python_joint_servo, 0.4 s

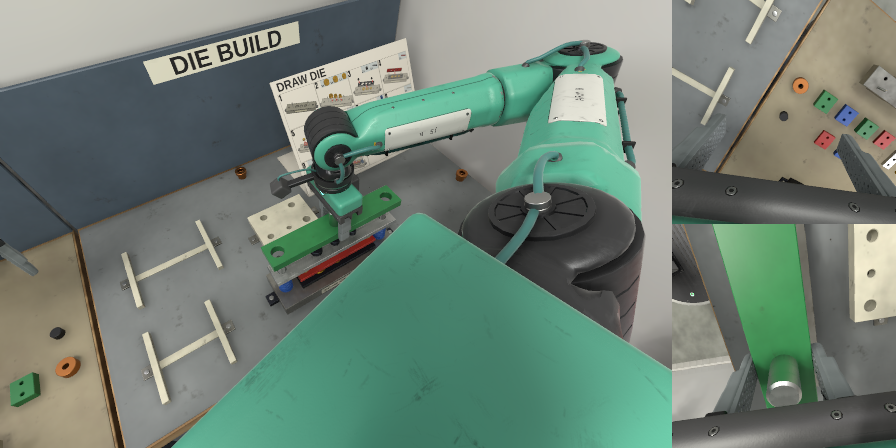R joints 61 78 -76 136 -104 86 -19, 377 -342 166, -2 -2 -100, 97 -24 -1, 52. L joints 79 34 -75 98 -98 100 -109, 600 140 253, 0 0 -100, -15 99 0, 110. Torso joints 753. Base. Head -47 53. Camera 107 -56 686, 41 -44 -80, -73 -69 0
right.servo_j([1.066, 1.357, -1.325, 2.367, -1.824, 1.497, -0.323])
right.gripper.move(0.052)
left.servo_j([1.382, 0.587, -1.313, 1.708, -1.711, 1.742, -1.900])
left.gripper.move(0.110)
torso.move(0.753)
base.move(0.000, 0.000, 0.000)
head.move(-0.816, 0.921)

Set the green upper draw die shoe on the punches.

right.servo_j([1.054, 1.350, -1.331, 2.363, -1.849, 1.491, -0.309])
right.gripper.move(0.042)
head.move(-0.813, 0.920)
